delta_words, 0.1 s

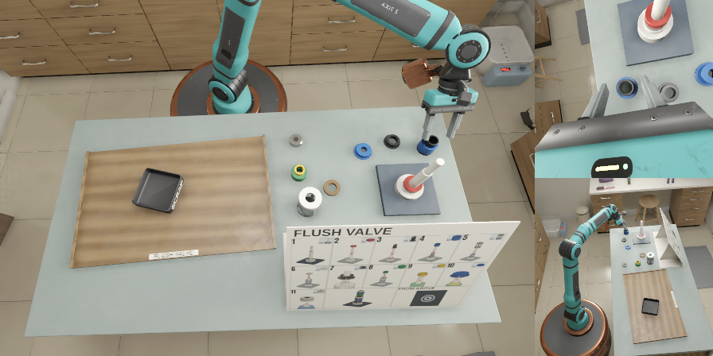R 444 727 408, 3 84 -54, -100 0 -7, 56. Base. Camera 1688, -3 93 37, 100 3 0

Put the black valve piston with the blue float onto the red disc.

R down 9 B500500500
